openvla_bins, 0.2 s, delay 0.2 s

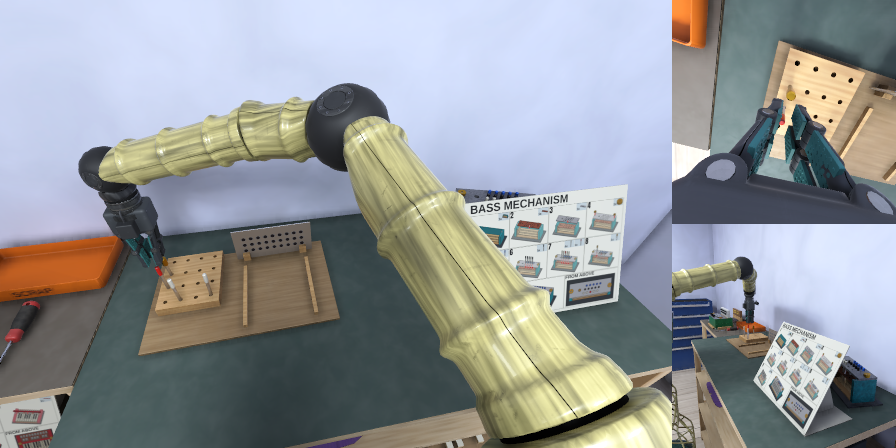R -435 72 760, 0 76 65, 98 -13 15, 15. Base. Head -5 41. Camera 692, 0 -76 -65

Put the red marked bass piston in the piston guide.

128 131 131 128 128 128 34 128 128 128 128 128
